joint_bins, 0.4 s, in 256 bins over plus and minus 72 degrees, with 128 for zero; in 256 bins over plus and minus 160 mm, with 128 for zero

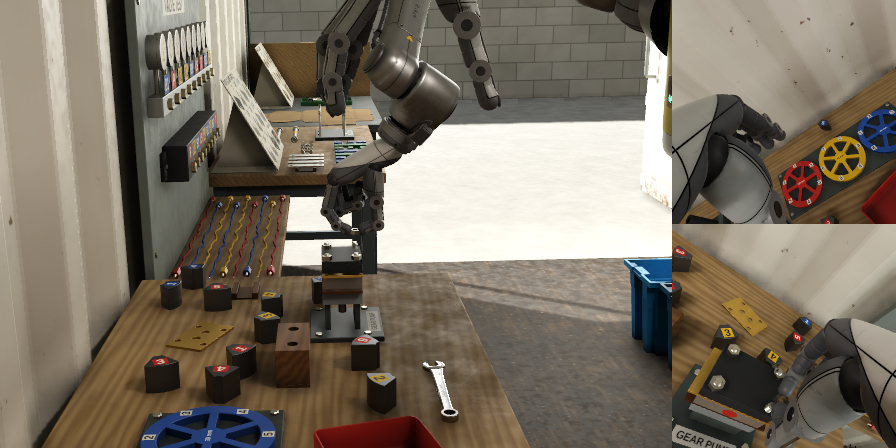R joints 93 67 -113 125 -140 58 -73, 526 -256 990, 0 0 -100, 99 -14 0, 0, tips 18 39 122, 20 63 123, 7 48 68, -11 47 60. L joints 85 102 -67 122 -92 67 -136, 499 342 1266, 0 0 -100, -100 0 0, 104, tips 9 10 133, 25 -112 135, 6 -113 135, -11 -113 131. Torso joints 832. Base. Camera 571 1071 1349, -1 -97 -25, -100 2 -2

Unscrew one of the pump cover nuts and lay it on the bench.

121 109 141 117 161 176 185 0 128 128 128 128 128 128 128 128 128 128 128 128 128 128 128 128 128 128 128 255 128 128 128 128 128 128 128 128 128 128 128 128 128 128 128 128
